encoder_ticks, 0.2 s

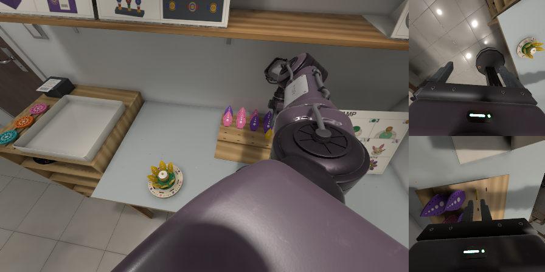R joints 77 68 -140 29 -78 58 -167, 235 -674 108, -22 33 -92, -50 77 40, 16. L joints -19 137 34 112 -76 43 140, 428 278 422, 0 0 -100, 0 -100 0, 110. Torso joints 814. Base. Head -45 54. Camera 107 -54 716, 42 -42 -81, -71 -71 0
2923,2825,460,2379,1166,2706,154,16,1830,3610,2438,3326,1186,2532,3644,110,814,0,0,2048,1536,2657

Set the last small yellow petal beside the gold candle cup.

2920,2818,451,2375,1170,2715,152,16,1829,3610,2438,3325,1186,2532,3644,110,814,0,0,2048,1536,2657
